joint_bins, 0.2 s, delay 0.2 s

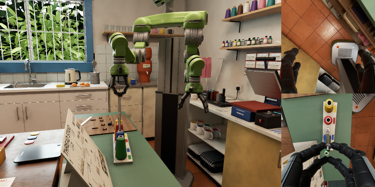R joints -17 42 33 34 127 140 12, 640 -21 309, 0 1 -100, -67 74 1, 9, tips 19 -12 146, 18 13 146, -18 4 146, -18 -7 146. L joints 18 -39 64 90 64 -153 136, 358 288 207, 0 0 -100, 0 -100 0, 126, tips 18 74 147, 18 -74 147, -18 -74 147, -18 74 147. Torso joints 846. Base. Camera 1414 523 484, -86 -47 -18, -48 88 1

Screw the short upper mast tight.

130 130 117 142 121 137 201 0 128 128 128 128 128 128 128 128 128 128 128 128 128 128 128 128 128 128 128 255 128 128 128 128 128 128 128 128 128 128 128 128 128 128 128 128
